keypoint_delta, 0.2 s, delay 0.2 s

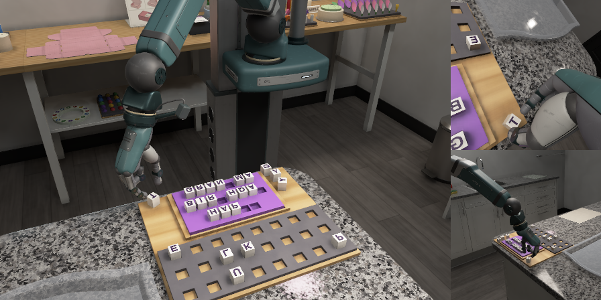R -160 503 640, 25 95 17, -62 29 -73, 14, tips 15 26 124, 15 68 125, 6 43 74. Base. Camera 561, 0 54 84, 100 0 0

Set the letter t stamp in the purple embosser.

R500525501497501497503499503t500504500i500495500m500500500 B500500500
